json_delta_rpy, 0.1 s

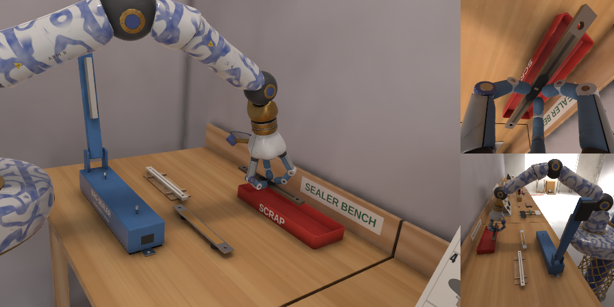R 702 -132 90, 27 1 -96, 96 1 27, 19, tips 0 -20 132, 13 10 131, -13 10 131. Base. Camera 57 -813 490, 57 75 -33, 81 -57 9

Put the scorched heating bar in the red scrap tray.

{"arm": {"position": {"x": 5.8, "y": -2.4, "z": -0.9}, "rotation": {"roll": 0.1, "pitch": -0.4, "yaw": 0.0}, "grip": 0.03}}
